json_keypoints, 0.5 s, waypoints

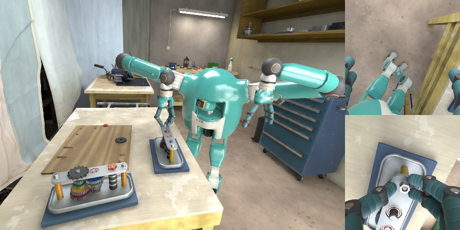R 365 -196 128, 1 0 -100, -77 64 -1, 15, tips 0 -17 145, 12 16 146, -12 15 146. L 358 231 217, 0 1 -100, 69 -73 0, 126, tips 0 75 145, 12 -74 147, -12 -74 147. Base. Camera 1170 75 503, -90 -26 -36, -30 95 7
{"right": {"points": [363.6, -196.5, 247.8, 378.8, -207.4, 128.0, 351.7, -185.0, 127.7], "thumb": [0.0, -16.8, 145.0], "index": [11.5, 15.8, 146.2], "middle": [-11.5, 15.3, 146.5]}, "left": {"points": [358.4, 230.0, 337.3, 408.5, 177.4, 217.0, 308.3, 283.7, 217.6], "thumb": [0.0, 75.1, 145.4], "index": [11.5, -74.1, 146.5], "middle": [-11.5, -74.1, 146.5]}, "base": [0.0, 0.0, 0.000]}

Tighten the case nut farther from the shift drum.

{"right": {"points": [364.7, -193.5, 247.9, 382.8, -187.4, 128.1, 349.6, -199.5, 127.6], "index": [11.5, 16.5, 146.2], "middle": [-11.5, 15.1, 146.4]}, "left": {"points": [358.3, 230.1, 337.5, 408.4, 177.6, 217.3, 308.1, 283.8, 217.8]}}
